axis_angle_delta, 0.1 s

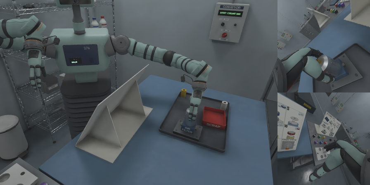R 473 -119 1133, 0 0 -100, 100 0 0, 81, tips 13 -10 103, 18 89 104, 3 89 105. L 556 501 957, -1 1 -100, -90 44 1, 59, tips 13 -3 105, 20 -75 106, 5 -75 105. Base. Camera 1164 127 1454, -85 17 -50, 19 98 2

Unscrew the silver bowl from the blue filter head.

right position: 0.1 0.0 0.0
left position: 0.1 -0.1 0.0; rotation: -0.02 -0.02 -1.00 22.3; gripper: 5.3; thumb: 0.0 -0.5 0.0; index: 0.0 0.5 0.0; middle: 0.0 0.5 0.0
base: 0.0 0.0 0.0
